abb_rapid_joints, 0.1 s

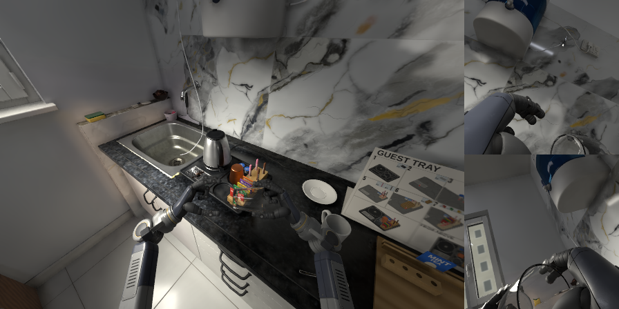R joints 57 3 -47 93 116 -69 -42, 443 -64 1051, 4 100 -1, 72 -3 69, 73, tips 14 5 124, 23 97 126, 6 89 125, -10 43 56, -22 42 51. L joints 4 4 9 93 112 -71 -40, 449 62 1052, 3 -100 -4, -71 0 -70, 84, tips 15 3 124, 24 -97 125, 6 -96 125, -10 -40 66, -21 -39 60. Torso joints 598. Base. Camera 120 2 1473, 80 2 -61, 3 -100 0
T_ROB_R: MoveAbsJ [57.3,2.8,-47.4,93.1,116.3,-68.7,-41.9], vmax, fine, tool0;
T_ROB_R: g_MoveTo 73.2;
T_ROB_R: Set_thumb [14.5,4.7,124.3];
T_ROB_R: Set_index [23.3,97.0,126.4];
T_ROB_R: Set_middle [5.8,88.9,125.2];
T_ROB_R: Set_ring [-10.2,42.7,55.6];
T_ROB_R: Set_little [-21.9,41.6,50.7];
T_ROB_L: MoveAbsJ [3.5,3.6,8.5,92.7,111.8,-71.3,-40.3], vmax, fine, tool0;
T_ROB_L: g_MoveTo 83.9;
T_ROB_L: Set_thumb [15.2,2.5,124.4];
T_ROB_L: Set_index [24.0,-96.6,125.3];
T_ROB_L: Set_middle [6.4,-96.2,125.1];
T_ROB_L: Set_ring [-10.1,-40.4,66.2];
T_ROB_L: Set_little [-21.0,-39.1,59.7];
Set_torso [598.0];
Set_base [0.0,0.0,0.0];

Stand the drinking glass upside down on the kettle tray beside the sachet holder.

T_ROB_R: MoveAbsJ [54.1,6.6,-49.2,90.6,120.4,-66.6,-44.9], vmax, fine, tool0;
T_ROB_R: g_MoveTo 58.3;
T_ROB_R: Set_thumb [16.2,27.2,123.3];
T_ROB_R: Set_index [23.3,91.1,127.6];
T_ROB_R: Set_middle [6.2,74.3,123.3];
T_ROB_R: Set_ring [-10.6,42.1,56.2];
T_ROB_R: Set_little [-21.2,40.8,51.5];
T_ROB_L: MoveAbsJ [2.4,4.6,7.6,90.5,114.7,-72.0,-42.8], vmax, fine, tool0;
T_ROB_L: g_MoveTo 84.5;
T_ROB_L: Set_thumb [15.2,3.2,124.4];
T_ROB_L: Set_middle [6.3,-96.0,125.0];
T_ROB_L: Set_little [-20.6,-39.2,59.8];
Set_base [0.1,0.2,0.0];
